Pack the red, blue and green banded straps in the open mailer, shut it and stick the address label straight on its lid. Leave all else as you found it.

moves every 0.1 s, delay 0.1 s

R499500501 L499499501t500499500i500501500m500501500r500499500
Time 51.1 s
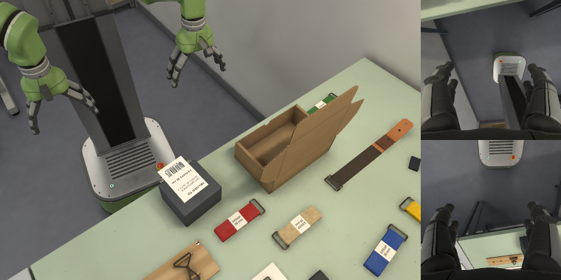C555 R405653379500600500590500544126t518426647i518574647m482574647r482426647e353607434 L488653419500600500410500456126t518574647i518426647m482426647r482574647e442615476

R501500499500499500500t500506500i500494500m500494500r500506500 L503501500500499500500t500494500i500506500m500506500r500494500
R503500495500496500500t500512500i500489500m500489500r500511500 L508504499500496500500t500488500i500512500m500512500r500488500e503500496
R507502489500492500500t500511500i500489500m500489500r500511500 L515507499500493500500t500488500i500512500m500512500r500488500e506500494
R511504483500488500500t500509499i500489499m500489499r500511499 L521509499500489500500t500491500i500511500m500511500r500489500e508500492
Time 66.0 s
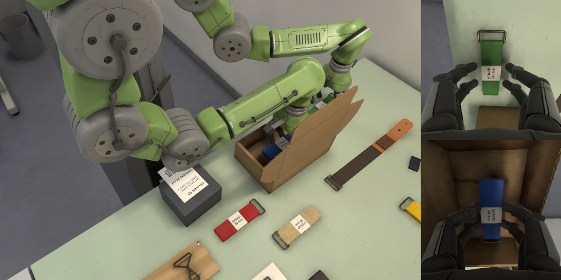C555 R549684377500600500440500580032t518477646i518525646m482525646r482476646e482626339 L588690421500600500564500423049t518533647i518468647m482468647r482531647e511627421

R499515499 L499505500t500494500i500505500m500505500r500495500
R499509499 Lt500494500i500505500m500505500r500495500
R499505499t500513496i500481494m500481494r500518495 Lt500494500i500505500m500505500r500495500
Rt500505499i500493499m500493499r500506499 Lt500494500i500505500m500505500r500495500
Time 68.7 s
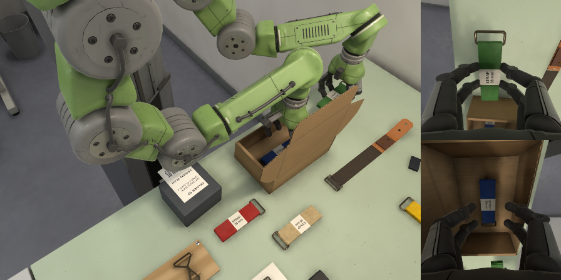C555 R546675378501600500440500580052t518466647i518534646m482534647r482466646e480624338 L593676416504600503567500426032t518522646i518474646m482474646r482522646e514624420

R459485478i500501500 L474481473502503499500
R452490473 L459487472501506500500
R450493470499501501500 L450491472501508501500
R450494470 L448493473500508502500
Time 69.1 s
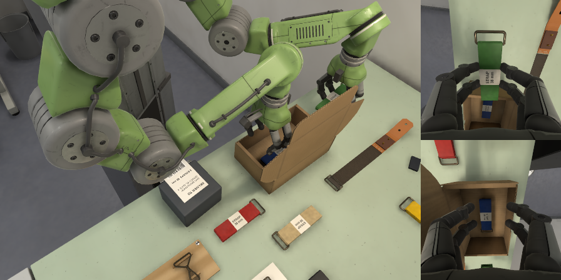C555 R531668370501600501440500580056t518464647i518536646m482536647r482465646e466624330 L584667405506600506564501424032t518522646i518474646m482474646r482522646e507621421

R452495469 L448495472499507502500
R459497467 L450499470498505503500
R468499463 L452503469497502503500
R482503459 L458506471497499503500
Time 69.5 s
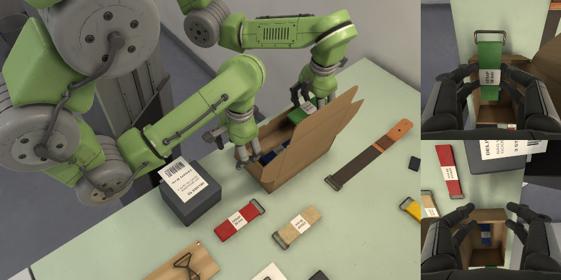C555 R511665357501600500441500581056t518464647i518536646m482536647r482465646e446620319 L563665393505600505557502418032t518522646i518474646m482474646r482522646e495620428

R495506455 L464508474496498504500
R507511453e483501532 L474507480496497504500e500502506
R515514453e496503521 L484505487e502505505
R517517458e509508532 L493503493e501503502
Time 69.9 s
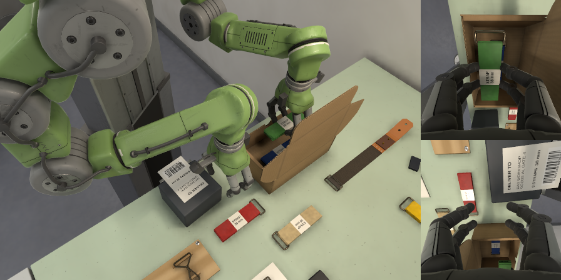C555 R508667339500600501441499581056t518464647i518536646m482536647r482465646e433617325 L548667382501600501558500419032t518522646i518474646m482474646r482522646e493621434

R514518465500499500500e508505516 Le500503500
R510517476 L500501500499499501500
R506513485499499500500
R503507493
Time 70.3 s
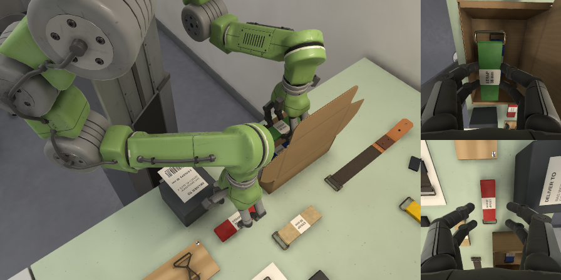C555 R513675324500600501440499580056t518464647i518536646m482536647r482465646e438620336 L546668381500600500560500420032t518522646i518474646m482474646r482522646e494622435

hold
hold
hold
hold
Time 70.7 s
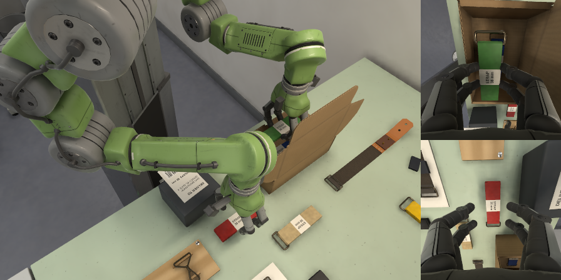C555 R514676323500600500440500580056t518464647i518536646m482536647r482465646e439620336 L546668381500600500560500420032t518522646i518474646m482474646r482522646e494622435

hold
R500501500 L501500500
hold
R500500501
hold
